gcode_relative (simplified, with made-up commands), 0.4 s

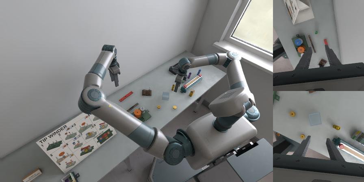R 528 -155 152, 0 0 -100, 60 -80 0, 60. L 640 337 327, -1 0 -100, 99 16 -1, 50. Base. Camera -64 467 1077, 58 -25 -77, -40 -92 -1

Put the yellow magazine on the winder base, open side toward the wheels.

T1 G91 G1 X-16.3 Y-83.0 Z0.3 A0.0 B0.0 C-6.7 S60.3
T2 G91 G1 X-0.1 Y-0.4 Z0.2
